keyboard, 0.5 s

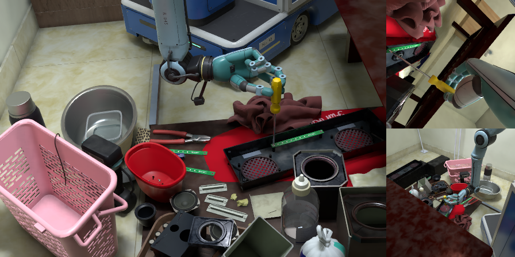R 119 775 1033, 61 -2 -79, 79 3 61, 16, tips 17 40 147, 28 74 150, 7 74 150, -12 51 66, -26 49 61. Camera 1002, -6 65 76, 100 10 0

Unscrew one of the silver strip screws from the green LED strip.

> a1 s2 q27 x15 thumb 1 -1 1
